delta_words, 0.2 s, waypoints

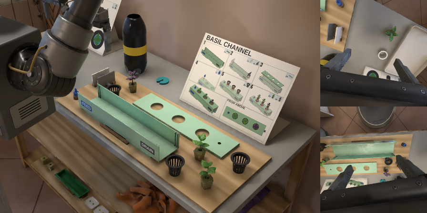R -218 530 1121, 0 100 0, -82 0 58, 110. L -442 600 1514, 0 100 0, -82 0 58, 110. Base. Camera 1682, 0 57 82, 100 0 0

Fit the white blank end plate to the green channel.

R right 0 L right 1 B500500500
